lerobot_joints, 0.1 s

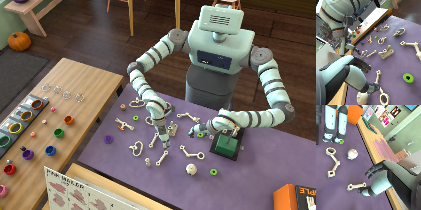R joints 93 47 -59 82 95 -76 42, 665 -75 126, -2 0 -100, 82 57 -2, 34, tips 13 16 105, 18 62 105, 3 62 105. L joints 88 52 -51 93 116 -82 11, 579 63 141, -2 0 -100, -33 94 1, 43, tips 12 -12 105, 18 -67 105, 3 -67 106. Torso joints 127. Base. Camera 1064 135 1098, -49 -28 -82, -41 91 -7
{"right_j1.pos": 92.9, "right_j2.pos": 47.3, "right_j3.pos": -58.6, "right_j4.pos": 81.8, "right_j5.pos": 94.9, "right_j6.pos": -76.3, "right_j7.pos": 41.7, "right_grip.pos": 42, "right_thumb_x.pos": 12.7, "right_thumb_y.pos": 15.8, "right_thumb_z.pos": 104.8, "right_index_x.pos": 17.7, "right_index_y.pos": 62.3, "right_index_z.pos": 105.4, "right_middle_x.pos": 3.2, "right_middle_y.pos": 62.4, "right_middle_z.pos": 105.3, "left_j1.pos": 87.7, "left_j2.pos": 51.7, "left_j3.pos": -50.9, "left_j4.pos": 93.1, "left_j5.pos": 116.2, "left_j6.pos": -81.5, "left_j7.pos": 10.5, "left_grip.pos": 53, "left_thumb_x.pos": 12.4, "left_thumb_y.pos": -11.8, "left_thumb_z.pos": 104.8, "left_index_x.pos": 18.1, "left_index_y.pos": -66.7, "left_index_z.pos": 105.4, "left_middle_x.pos": 3.3, "left_middle_y.pos": -67.1, "left_middle_z.pos": 105.6, "t1.pos": 126.7, "forward.pos": 0.0, "left.pos": 0.0, "turn_left.pos": 0.0}

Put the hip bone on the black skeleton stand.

{"right_j1.pos": 94.0, "right_j2.pos": 44.5, "right_j3.pos": -58.2, "right_j4.pos": 70.5, "right_j5.pos": 93.1, "right_j6.pos": -74.9, "right_j7.pos": 38.2, "right_grip.pos": 42, "right_thumb_x.pos": 12.1, "right_thumb_y.pos": 15.9, "right_thumb_z.pos": 104.9, "right_index_x.pos": 17.7, "right_index_y.pos": 62.1, "right_index_z.pos": 105.4, "right_middle_x.pos": 3.1, "right_middle_y.pos": 62.8, "right_middle_z.pos": 105.2, "left_j1.pos": 89.8, "left_j2.pos": 45.1, "left_j3.pos": -52.7, "left_j4.pos": 90.3, "left_j5.pos": 116.1, "left_j6.pos": -81.1, "left_j7.pos": 12.5, "left_grip.pos": 53, "left_thumb_x.pos": 12.5, "left_thumb_y.pos": -11.5, "left_thumb_z.pos": 104.8, "left_index_x.pos": 18.0, "left_index_y.pos": -66.9, "left_index_z.pos": 105.4, "left_middle_x.pos": 3.4, "left_middle_y.pos": -67.2, "left_middle_z.pos": 105.5, "t1.pos": 126.7, "forward.pos": 0.0, "left.pos": 0.0, "turn_left.pos": 0.0}
